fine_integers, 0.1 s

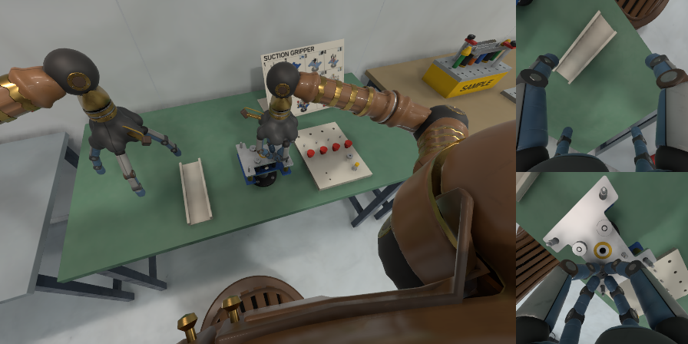R 531 -251 170, 0 0 -100, 5 -100 0, 19, tips 0 -19 179, 19 0 179, 0 19 179, -19 0 179. L 593 168 245, 0 0 -100, -100 6 0, 195, tips 0 110 179, 110 0 179, 0 -110 179, -109 0 179. Camera 103 -25 770, 52 -20 -83, -35 -94 0
53055,-25096,16979,-31383,-829,-67,1874,0,-1886,17885,1931,21,17899,7,1949,17918,-1939,15,17880,59308,16781,24486,21581,-22827,14,19540,0,10980,17851,10995,-13,17882,-3,-11017,17861,-10939,-7,17937

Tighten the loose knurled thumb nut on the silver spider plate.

53042,-25184,17298,-31397,-755,-41,1291,0,-1735,17829,1636,122,17799,-87,1556,17803,-1539,16,17781,59319,16752,24479,21575,-22828,14,19540,0,10914,17871,10905,-29,17874,-3,-10959,17872,-10923,-30,17951
